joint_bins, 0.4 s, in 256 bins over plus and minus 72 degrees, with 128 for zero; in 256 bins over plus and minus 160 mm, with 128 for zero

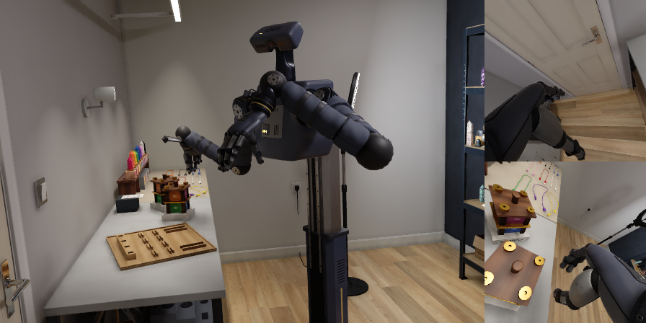R joints -15 32 65 103 -9 -113 68, 114 -710 243, -1 -1 -100, -72 -69 1, 39, tips 14 20 124, 24 74 126, 6 74 125, -10 40 66, -21 39 59. L joints 40 64 -13 129 64 -100 40, 457 319 436, 0 0 -100, -100 0 0, 96, tips 15 12 123, 21 -106 124, 4 -106 125, -13 -107 122, -28 -104 102. Torso joints 910. Base. Camera 1071 1307 625, -52 -84 -16, -84 54 -6

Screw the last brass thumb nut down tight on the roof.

done
